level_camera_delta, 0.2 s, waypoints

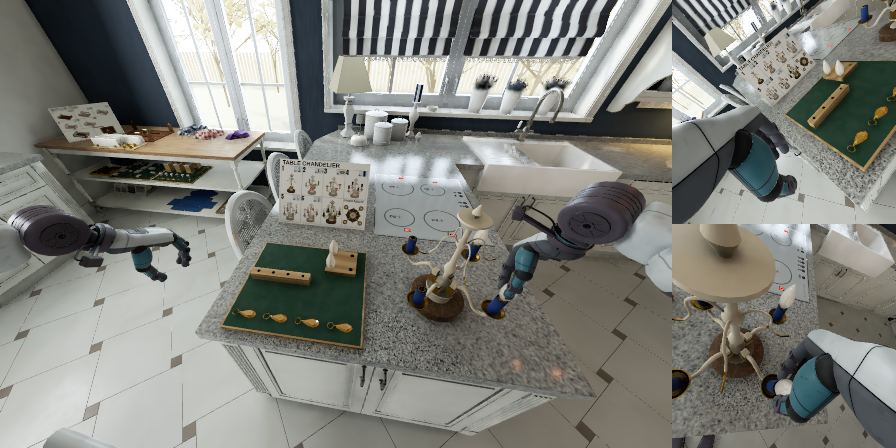R 427 473 325, -24 91 -34, 51 42 75, 26, tips 22 35 153, 31 80 155, 5 82 154. L -462 498 408, 0 100 0, -47 0 -89, 40, tips 22 -28 153, 30 -89 155, 6 -88 155. Base. Head 13 40. Camera 696, 0 64 77, 100 0 0

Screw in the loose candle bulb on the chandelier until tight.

R503500500499556499485t502519495i499487496m501492497 L500500500500500500501t500500500i500500500m500500500 B500500500 E499500
